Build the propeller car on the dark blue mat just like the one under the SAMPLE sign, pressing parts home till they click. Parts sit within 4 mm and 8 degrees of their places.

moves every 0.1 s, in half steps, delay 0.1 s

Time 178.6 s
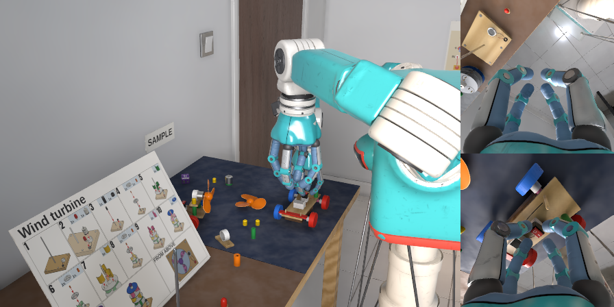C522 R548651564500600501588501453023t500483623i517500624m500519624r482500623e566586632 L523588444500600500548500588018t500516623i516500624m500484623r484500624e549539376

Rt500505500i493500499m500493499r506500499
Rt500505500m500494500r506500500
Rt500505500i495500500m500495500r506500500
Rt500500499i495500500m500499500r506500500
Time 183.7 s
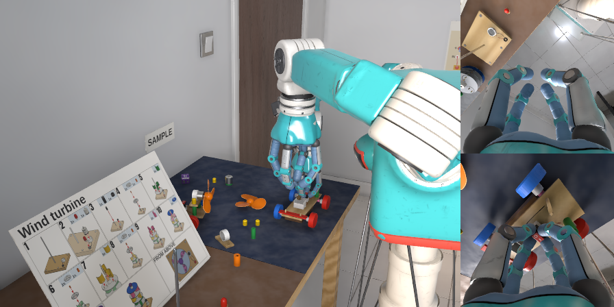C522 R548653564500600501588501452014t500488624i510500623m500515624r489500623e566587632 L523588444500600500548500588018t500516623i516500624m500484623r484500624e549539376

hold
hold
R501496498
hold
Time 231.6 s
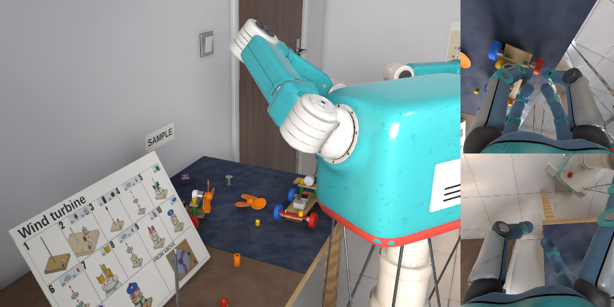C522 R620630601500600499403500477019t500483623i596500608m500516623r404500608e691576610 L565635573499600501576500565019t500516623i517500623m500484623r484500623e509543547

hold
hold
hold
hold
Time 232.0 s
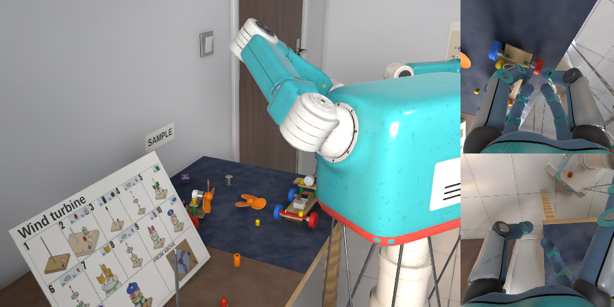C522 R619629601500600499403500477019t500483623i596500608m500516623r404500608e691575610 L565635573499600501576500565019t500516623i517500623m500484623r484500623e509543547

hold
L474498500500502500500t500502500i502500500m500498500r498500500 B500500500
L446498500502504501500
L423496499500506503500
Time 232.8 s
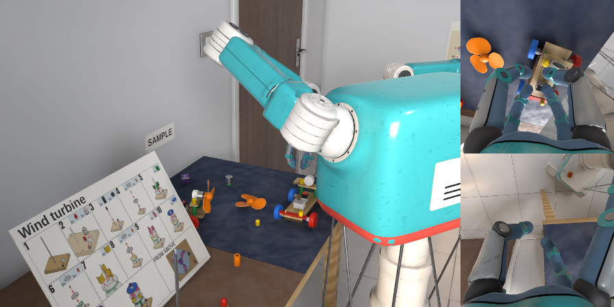C522 R619629601500600499403500477019t500483623i596500608m500516623r404500608e691575610 L541635573497600502580501559023t500518623i518500623m500482623r482500623e494543539

L403496501502508504500e446500453
L402496503500508503500e448504453
L401498501500508503500e454504452
L401498501500508503500
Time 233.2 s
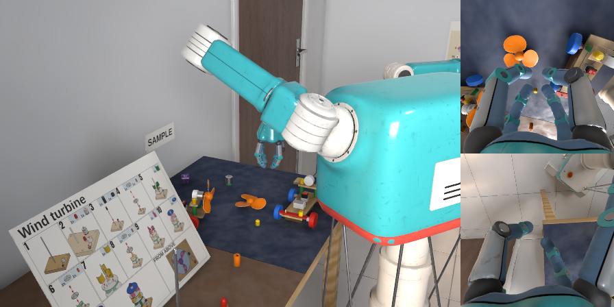C522 R619629601500600499403500477019t500483623i596500608m500516623r404500608e691575610 L520635574495600503584503554023t500518623i519500623m500482623r482500623e481543529

L402496503502508504500
L402496503502508504500
L401496501500508503500
L401498501500508503500
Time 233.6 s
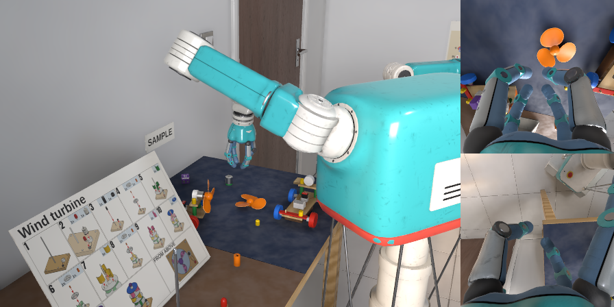C522 R619629601500600499403500477019t500483623i596500608m500516623r404500608e691575610 L498635575493600504587504549023t500518623i519500623m500482623r482500623e472545519

L403498501502510504500e478508467
L403500501502510504500
L402502503500508503500
L402510503499508504500
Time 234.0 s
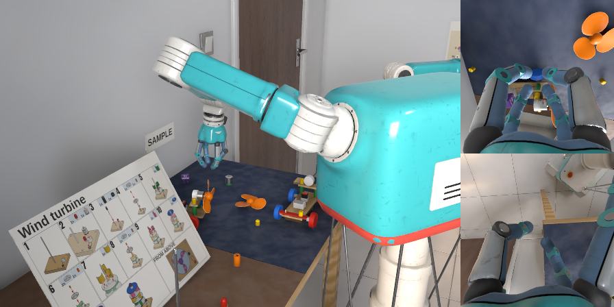C522 R619629601500600500403500477019t500483623i596500608m500516623r404500608e691575610 L477635576492600505590505543023t500518623i519500623m500482623r482500623e467548511

L405516502501510506500
L408524502502508504500
L408530502500508503500
L409536501500508503500
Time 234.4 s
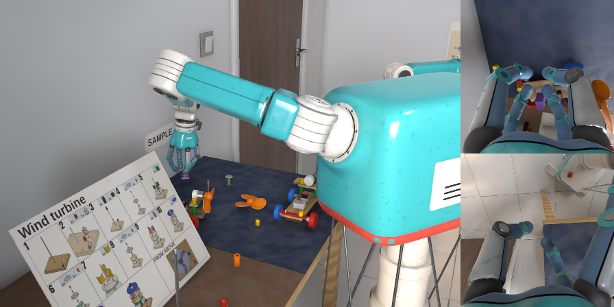C522 R619629601500600499403500477019t500483623i596500608m500516623r404500608e691575610 L456640576490599506592507538023t500518623i519500623m500482623r482500623e464554508

L411536502500510503500
L411534502502510504500
L415534503502508504500
L429528501500506503500
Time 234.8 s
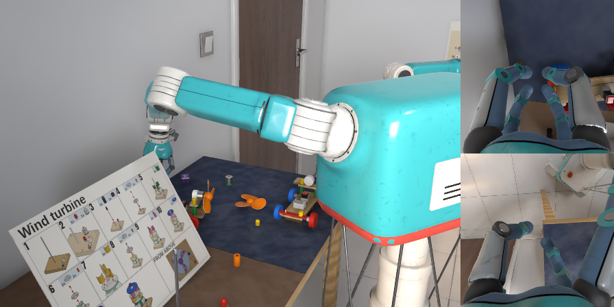C522 R619629601500600499403500477019t500483623i596500608m500516623r404500608e691575610 L436649577488599507594509532023t500518623i519500623m500482623r482500623e462563510

L449520499500506503500
L473508498
hold
L500496500
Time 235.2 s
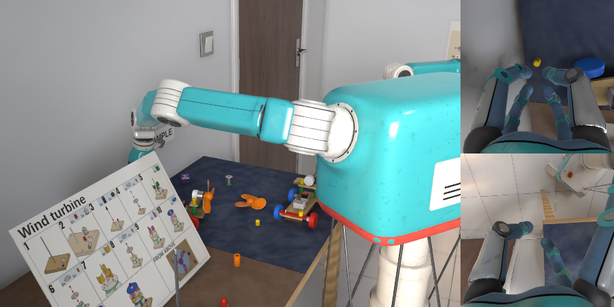C522 R619629601500600499403500477019t500483623i596500608m500516623r404500608e691575610 L427653577487599507595510529023t500518623i519500623m500482623r482500623e463571513

hold
hold
hold
hold
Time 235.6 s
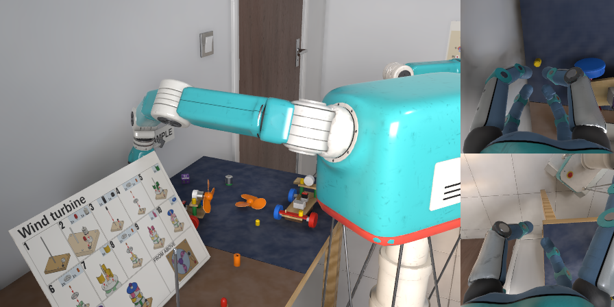C522 R619629601500600499403500477019t500483623i596500608m500516623r404500608e691575610 L427653577487599507595510529023t500518623i519500623m500482623r482500623e463571513

hold
L502496501
hold
hold
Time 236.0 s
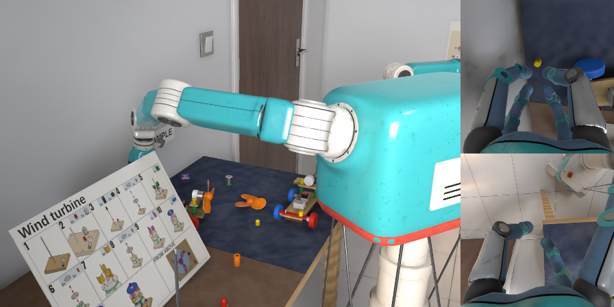C522 R619629601500600499403500477019t500483623i596500608m500516623r404500608e691575610 L427653578487599507595510529023t500518623i519500623m500482623r482500623e463571513

hold
L497516500
L494536501499500502500
L494546501
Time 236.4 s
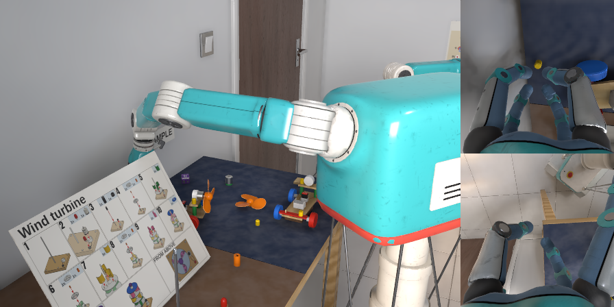C522 R619629601500600499403500477019t500483623i596500608m500516623r404500608e691575610 L426655578487599507595510529023t500518623i519500623m500482623r482500623e463572514

L494540501
L496534502
L496528502
L497516500
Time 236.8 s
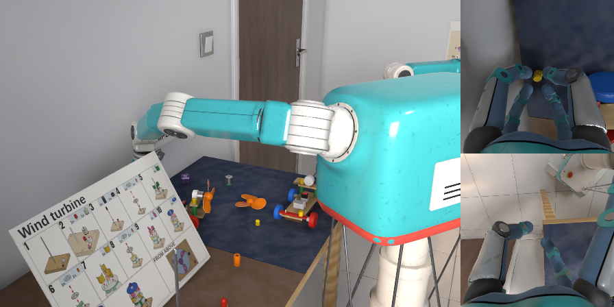C522 R619629601500600499403500477019t500483623i596500608m500516623r404500608e691575610 L425664578487599507595511529023t500518623i519500623m500482623r482500623e465580518

hold
hold
hold
hold
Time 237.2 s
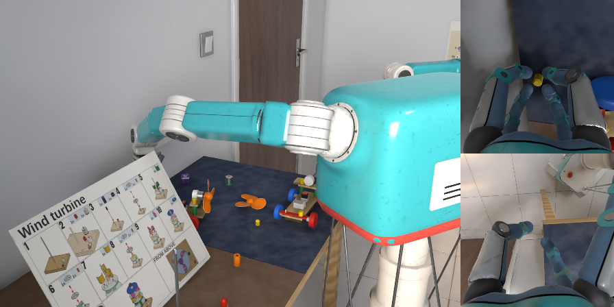C522 R619629601500600499403500477019t500483623i596500608m500516623r404500608e691575610 L425666579487599507595511529023t500518623i519500623m500482623r482500623e466582519

Lt500495500i495500500m500505500r504500500
Li494500500m500506500r505500500
Lt500495500m500506500r505500500
Lt500495500i494500500m500506500r505500500
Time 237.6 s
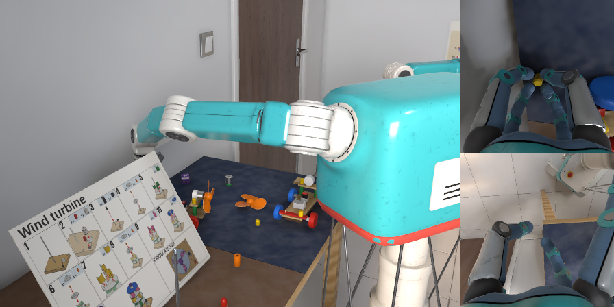C522 R619629601500600499403500477019t500483623i596500608m500516623r404500608e691575610 L425666579487599507595511529015t500514623i515500624m500486624r485500623e466582519

Lt500495500i494500500m500506500r505500500
Li494500500m500507500r506500500
Lt500498498i496500498m500505497r503500498
Lt500494496i492500495m500510494r508500495
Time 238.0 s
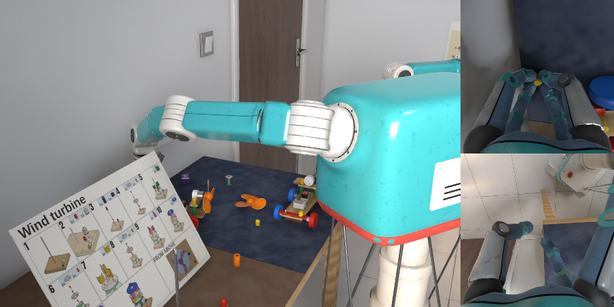C522 R619629601500600499403500477019t500483623i596500608m500516623r404500608e691575610 L425666579486599507595511529009t500511624i511500625m500489625r488500625e466582519

Lt500490494i487500492m500514491r513500492
L501494498i486500492m500515491r514500492
L504474498t500490495
L510450498500504500500e492452488
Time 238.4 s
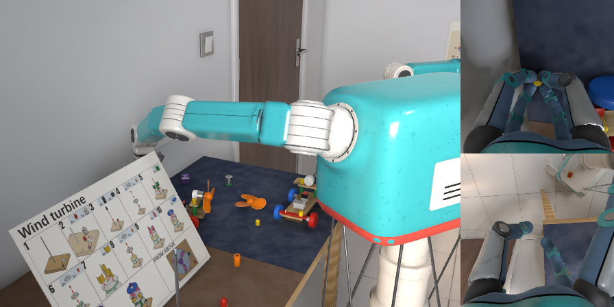C522 R619629601500600499403500477019t500483623i596500608m500516623r404500608e691575610 L425665579487599507595511529007t500511623i510500623m500490624r489500623e466582518

L534438497498514499500e488434480
Re500502500 L559436497496524499500e487432471
L572438497494530501500
L575438497496532499500
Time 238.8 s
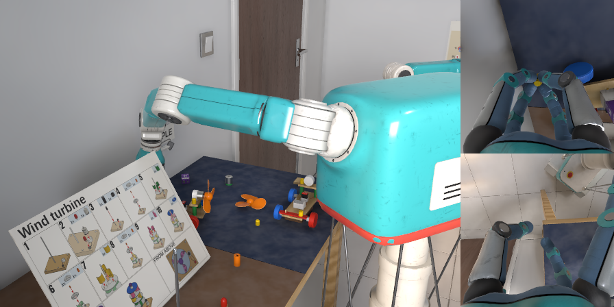C522 R619629601500600499403500477019t500483623i596500608m500516623r404500608e691575610 L434653578488599506598511516007t500511623i510500623m500490624r489500623e464570514

L576440495496532499500
L575438497494534498500
L575438497494534498500
L578440497496532499500
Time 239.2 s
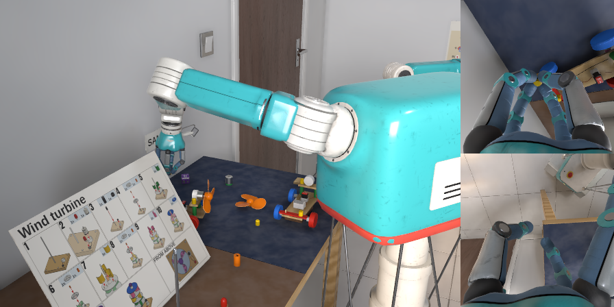C522 R619629601500600499403500477019t500483623i596500608m500516623r404500608e691575610 L450640578490599506599511491007t500511623i510500623m500490624r489500623e463558509

L580446493494532501500
L582450492496532499500
L584454489496532499500e511464496
L585458484496534499500
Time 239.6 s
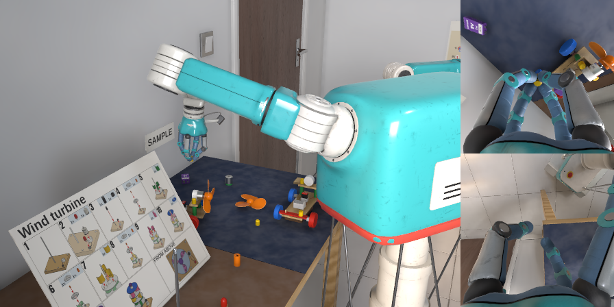C522 R619629601500600499403500477019t500483623i596500608m500516623r404500608e691575610 L467629577491599505594510467007t500511623i510500623m500490624r489500623e464550507

L589464483494534498500
L588468481494532498500
L589468480497532497500
L587468479497532497500
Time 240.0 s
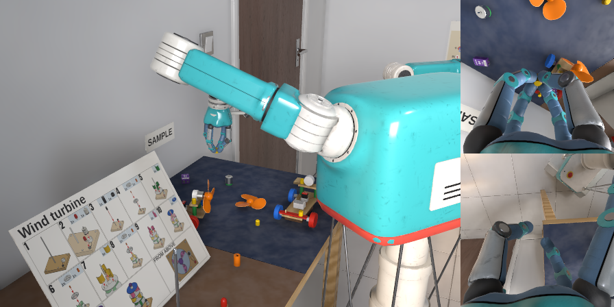C522 R619629601500600499403500477019t500483623i596500608m500516623r404500608e691575610 L486622573493600504583508444007t500511623i510500623m500490624r489500623e466544507

L586464477497532497500
L586462474496532499500e518474512
L584458473496534499500e521466509
L582454472497534497500
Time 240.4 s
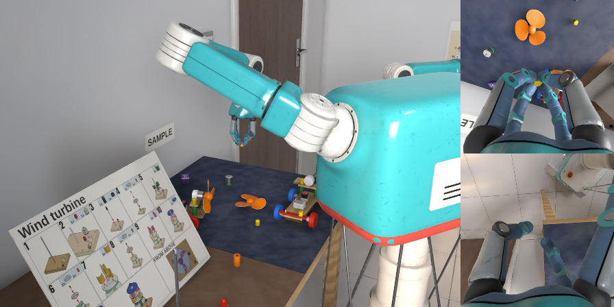C522 R619629601500600499403500477019t500483623i596500608m500516623r404500608e691575610 L505614568495600503567506426007t500511623i510500623m500490624r489500623e469539508

L579452469497532497500
L576454467497532497500
L578452468497532497500
L579452467497532497500
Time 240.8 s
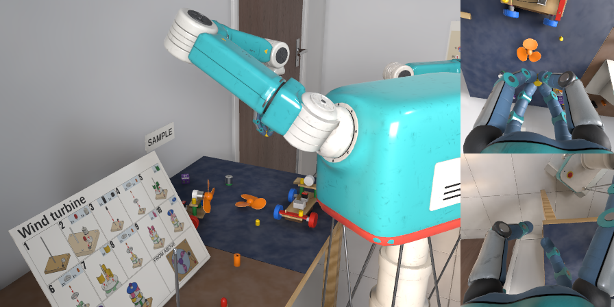C522 R619629601500600499403500477019t500483623i596500608m500516623r404500608e691575610 L522605562497600502546503411007t500511623i510500623m500490624r489500623e474533510

L578452465498534499500e531468513
L576452464498532499500e532466511
L574452463497532497500i487501492r513501493e531470513
L569456463497530497500i487501492m499514492r513501493e531474513
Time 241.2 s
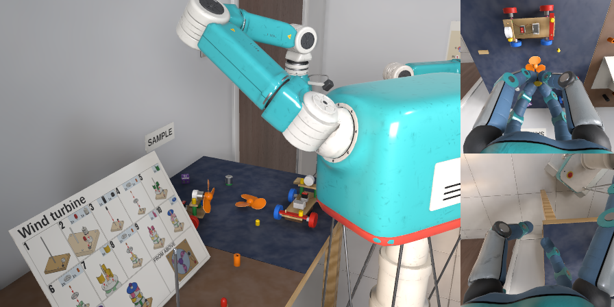C522 R619629601500600499403500477019t500483623i596500608m500516623r404500608e691575610 L538594554498600501523502403007t500511623i510500623m500490624r489500623e480526513

L557464469500526497500i487501492m499514492r513501493e526478509
L542472475500518497500i487501493m499514492r513501493
L523484485498510499500i487501493m499514492r513501493
Li487501493m499514492r513501493
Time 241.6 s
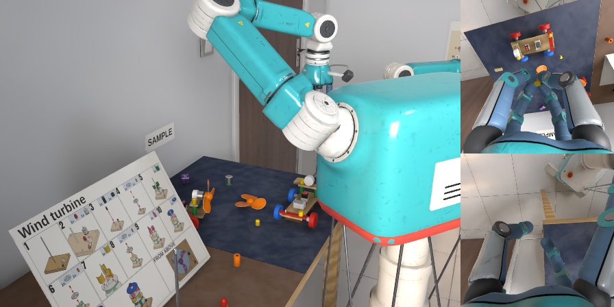C522 R619629601500600500403500477019t500483623i596500608m500516623r404500608e691575610 L549588548500600500507500400007t500511623i510500623m500490624r489500623e486521515

Li487501493m499514492r513501493
Li487501493m499514492r513501493
L501498498i487502493m499514492r513502493
Li487502493m499514492r513502493
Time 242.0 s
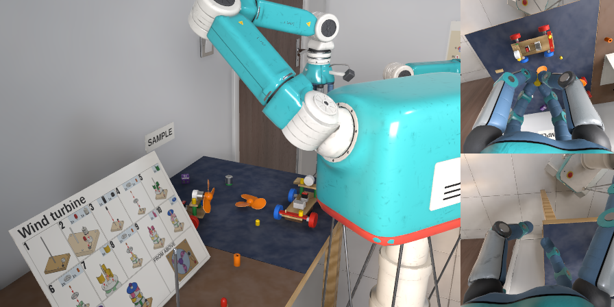C522 R619629601500600499403500477019t500483623i596500608m500516623r404500608e691575610 L550588548500600500506500400007t500511623i510500623m500490624r489500623e486521515

Li487502493m499514492r513502493
Li487502493m499514492r513502493
Li487502493m499514492r513502493
Li487502493m499514492r513502493
L501498498i487502493m499514492r513502493
Li487502493m499514492r513502493
Li487502493m499514492r513502493 B500500503
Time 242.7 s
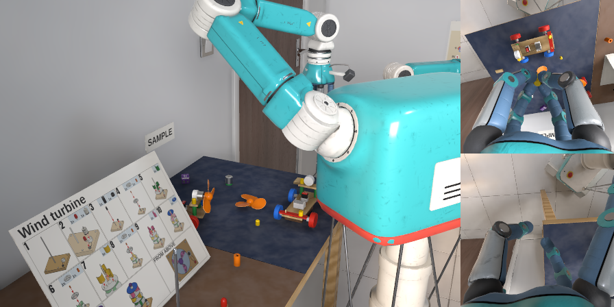C522 R619629601500600499403500477019t500483623i596500608m500516623r404500608e691575610 L550588548500600500506500400007t500511623i510500623m500490624r489500623e486521515

Li487502493m499514492r513502493 B499500511
Li487502493m499514492r513502493 B499500524
L501498496i487502493m499514492r513502493 B498500537
R498498499 Li487502493m499514492r513502493 B498502548
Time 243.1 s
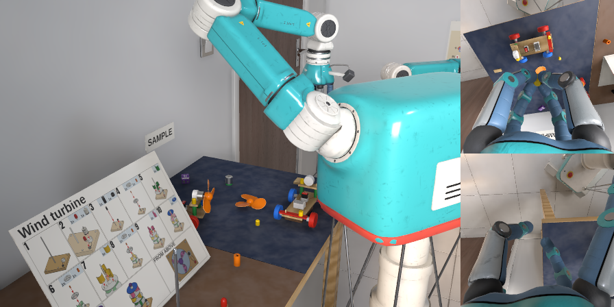C522 R617629602500600499403500474019t500483623i596500608m500516623r404500608e688575613 L549588547500600500509500400007t500511623i510500623m500490624r489500623e486521512

L498498499i487502493m499514492r513502493 B497503557
R497498500 Li487502493m499514492r513502493 B497504567
L500498497i487502493m499514492r513502493 B497506573
Li487502493m499514492r513502493 B497508576
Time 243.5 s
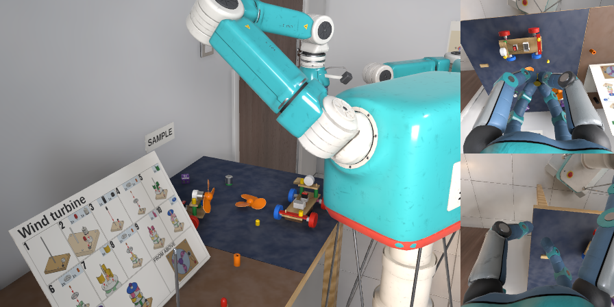C522 R602629602500600500409500459019t500483623i596500608m500516623r404500608e670576625 L544588537500600500525500403007t500511623i510500623m500490624r489500623e488521493

Li487502493m499514492r513502493 B496510579
Li488502493m499514492r513502493 B495512580
Li488502493m499514492r513502493 B495515576
Li488502493m499514492r513502493 B494517571
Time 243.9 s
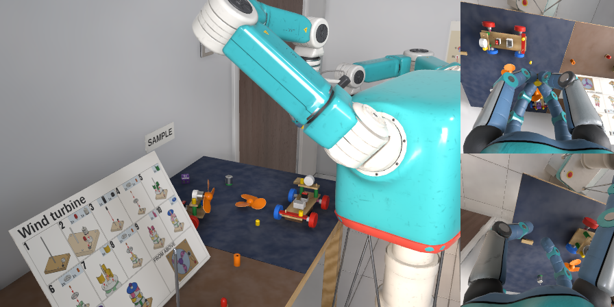C522 R581629601500600500420500440019t500483623i596500608m500516623r404500608e642575638 L538588524500600500546500411007t500511623i510500623m500490624r489500623e493521469

Li488502493m499514492r513502493 B494520563
L500498500i488502494m499514492r513502493 B494522556
Li488502494m499514492r513502493 B494524546
Li488502494m499514492r513502493 B494526535
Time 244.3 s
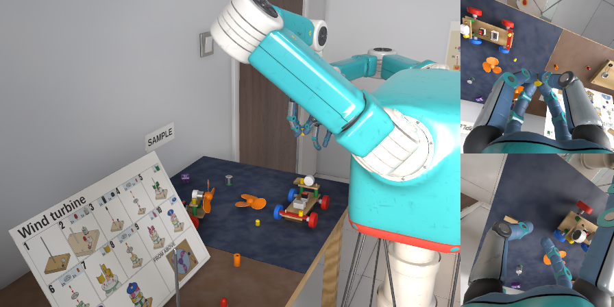C522 R563629596500600500433500426019t500483623i596500608m500516623r404500608e616575644 L536588513500600500562500421007t500511623i510500623m500490624r489500623e502521450

Li487502493m499514492r513502493 B495527527
Li487502493m499514492r513502493
Li487502493m499514492r513502493
L503496500i488502493m499514492r513502493
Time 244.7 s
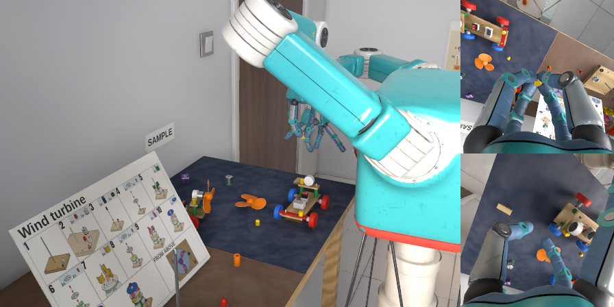C522 R558629593501600500438500421019t500483623i596500608m500516623r404500608e608575645 L536588508500600500567500425007t500511623i510500623m500490624r489500623e507521444

R503498500 Li488502493m499514492r513502493
Li488502493m499514492r513502493
Li488502493m499514492r513502492
L503498500i488502493m499514492r513502492
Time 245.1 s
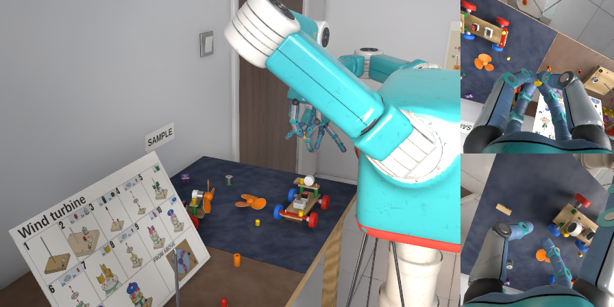C522 R558630593501600500438500421019t500483623i596500608m500516623r404500608e608575645 L537588508500600500567500426007t500511623i510500623m500490624r489500623e508521443

Li488502494m499514492r513502493
Li488502493m499514492r513502493
Li488502493m499514492r513502493
R500498497t500498500m500502500 Li488502493m499514492r513502493 B500500500
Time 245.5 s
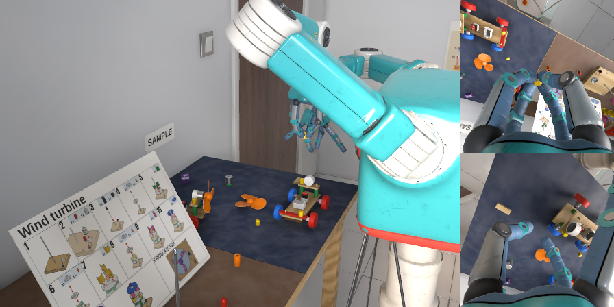C522 R558629593500600500439500421019t500483623i596500608m500516623r404500608e608575645 L537588508500600500567500426007t500511623i510500623m500490624r489500623e508521443

R489504485500498500500 Li488502494m499514492r513502493
R473512467t500499500 Li488502494m499514492r513502493
R458518453500496500500 Li488502494m499514492r513502493
R448524444500494500500 Li488503493m499514492r513502493
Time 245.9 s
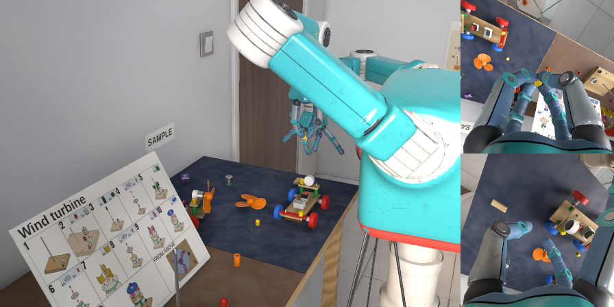C522 R555631589501600500440500420022t500482623i596500608m500517623r404500608e603578643 L537588508500600500567500426007t500511623i510500623m500490624r489500623e508521443

R444526439500494500500 Li488503493m499514492r513502493
R443526437502494501500 Li488503493m499514492r513503493
R443526437500494503500 Li488503494m499514492r513503493
R443526437499494502500 Li488503494m499514492r513503493
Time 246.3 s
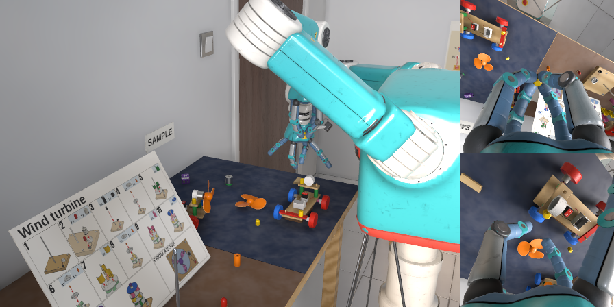C522 R543637577501600500443501418022t500482623i596500608m500518623r404500608e585584635 L537588508500600500567500426007t500511623i510500623m500490624r489500623e508521443

R443526437500494500500 L502498501i488503494m499514492r513503493
R443526437502494501500 Li488503493m499514492r513503493
R444526436500494503500 Li488503493m499514492r513503493
R444526436499494502500 Li488503493m499514492r513503493
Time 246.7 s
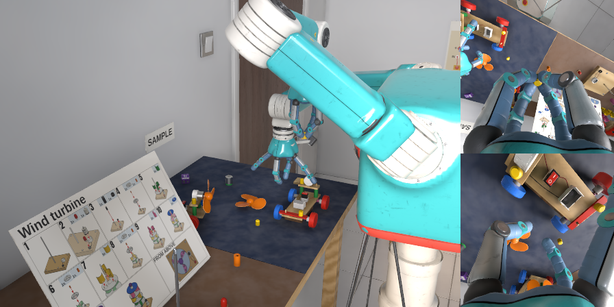C522 R530643564501600500447501415022t500482623i596500608m500518623r404500608e571589622 L537588508500600500567500426007t500511623i510500623m500490624r489500623e508521443

R443524437499494502500 Li488503494m499514492r513503493
R446524440499494502500 Li488503494m499514492r513503493
R454520449 L503496497i488503494m499514492r513503493
R466514462502496501500 Li488503493m499514492r513503493
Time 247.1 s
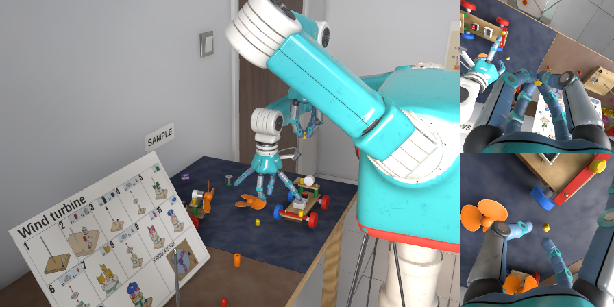C522 R517649551500600500451500413023t500482623i596500608m500518623r404500608e562593607 L537588508500600500567500426007t500511623i510500623m500490624r489500623e508521443

R482506478 Li488503493m499514492r513503493
Li488503493m499514492r513503493
Li488503493m499514492r513503493
Li488503493m499514492r513503493
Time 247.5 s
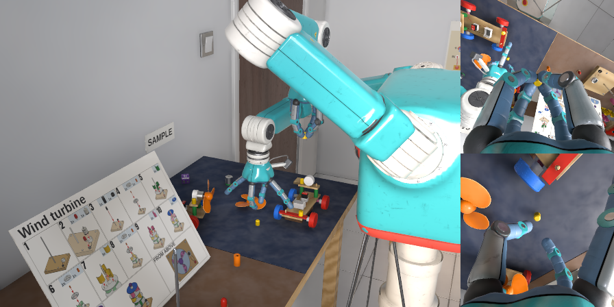C522 R512652545500600500452500412023t500482623i596500608m500518623r404500608e558593600 L537588508500600500567500426007t500511623i510500623m500490624r489500623e508521443

Li488503493m499514492r513503493
Li488503494m499514492r513503493
R502498501 Li488503494m499514492r513503493
Li488503494m499514492r513503493
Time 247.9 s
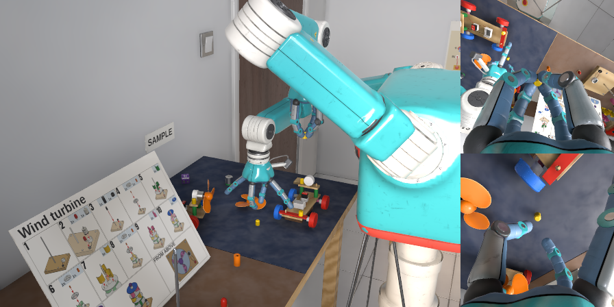C522 R513652545500600500452500412023t500482623i596500608m500518623r404500608e558593601 L537588508500600500567500426007t500511623i510500623m500490624r489500623e508521443

Li488503493m499514492r513503493
Li488503493m499513492r513503493
Li488503493m499513492r513503493
Li488503493m499514492r513503493
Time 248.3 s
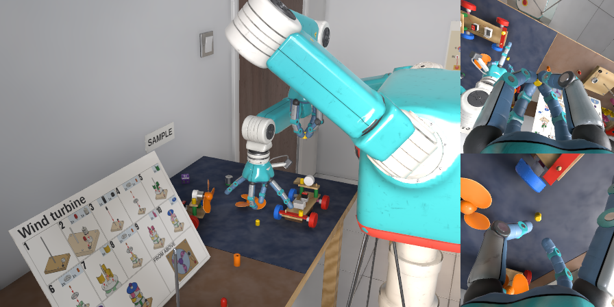C522 R513652546500600500452500412023t500482623i596500608m500518623r404500608e558593601 L537588508500600500567500426007t500511623i510500623m500490624r489500623e508521443

R501506498 Li488503494m499514493r513503493
R501524498 Li488503494m499513493r513503493
R501540498 Li488503494m499514493r513503493
R498544499 Lt500490494i488503493m499514492r513503493
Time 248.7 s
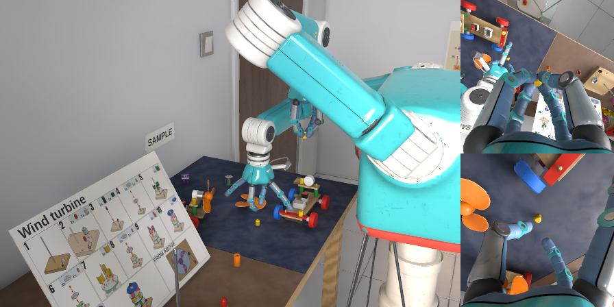C522 R513654545500600500452500412023t500482623i596500608m500518623r404500608e559595600 L537588508500600500567500426007t500510623i510500623m500490624r489500623e508521443

R498540499497500500500 Li488503493m499514492r513503493
R501534498 Li488503493m499514492r513503493
R503526500e501508496 Li488503494m499514492r513503493
Li488503494m499514492r513503493
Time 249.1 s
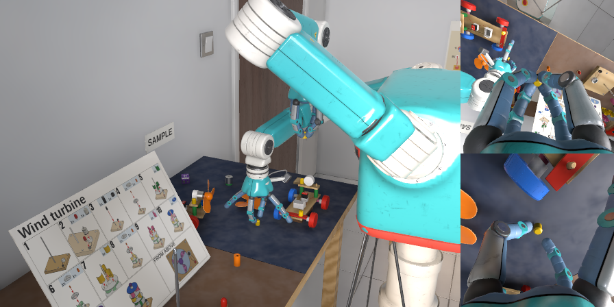C522 R512664545500600499452499412023t500482623i596500608m500518623r404500608e560600599 L537588508500600500567500426007t500510623i510500623m500490623r489500623e508521443

Li488503494m499514492r513503493
R501498498 Lt500490495i488503493m499514492r513503493
Li488503493m499514492r513503493
Rt500505500m500496500 Lt500491495i489503494m499512493r511503494
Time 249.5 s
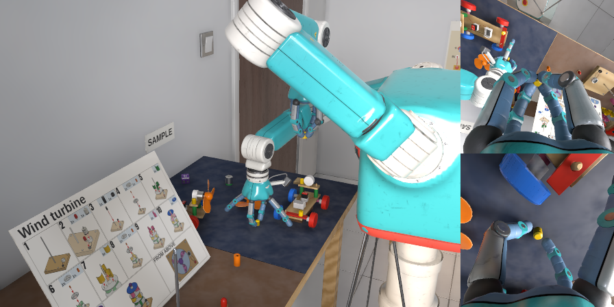C522 R512665545500600499452499412023t500482623i596500608m500518623r404500608e560600599 L537588508500600500567500426007t500510623i510500623m500490623r489500623e508521443

R503496500502502501500 Lt500492496i491503495m499511494r510503495
Rt500505500m500496500 Li491503496m499510495r509503496
R500498500500500500500t500505500m500496500 Li492503496m499510495r509503496
R500498500t500505500m500496500 Lt500493496i492503496m499509495r509503496
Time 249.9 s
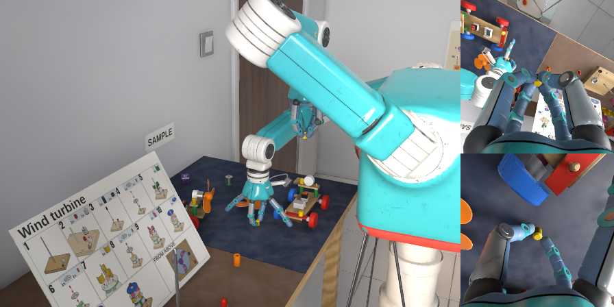C522 R512665545500600500451500413015t500487623i596500608m500515623r404500608e560600599 L537588508500600500567500426008t500511623i510500623m500490623r489500623e508521443

Rt500505500m500496500 Li492503496m499509495r509503495
Rt500502499m500498499 Li492503496m499509495r509503495
Rt500504497i498500502m500493496r502500502 Li493503497m499509496r509503496
Rt500505496i495500504m500491495r505500504 L501508506500502500500t500493497i493503496m499509496r508503496
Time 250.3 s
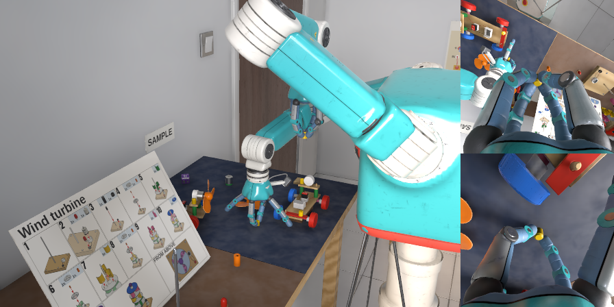C522 R512665545500600499452499412009t500490624i596500608m500513624r404500608e560600599 L537588508500600500567500426008t500511623i510500623m500489623r489500623e508521443

Rt500506497i495500504m500491496r505500504 L499526517503506500500i493503496m499509496r508503496
R502486501i495500504r505500504 L497544529504510498500i493503496m499509495r509503495
R502462501i495500504r505500504 L495560537504514498500i493503496m499509495r509503495
R503440513i495500504r505500504 L494570545504516498500i493503497m499509496r509503496e481534552
